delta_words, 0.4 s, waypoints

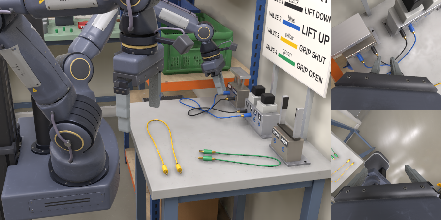R -43 333 728, 0 100 0, -41 0 -91, 110. L 213 575 1464, 32 94 -13, -38 0 -93, 26. Base. Camera 663, 0 41 91, 100 -1 0

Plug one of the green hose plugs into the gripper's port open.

R right 0 tipaway 0 L left 17 up 8 near 86 cw 38 B500500500
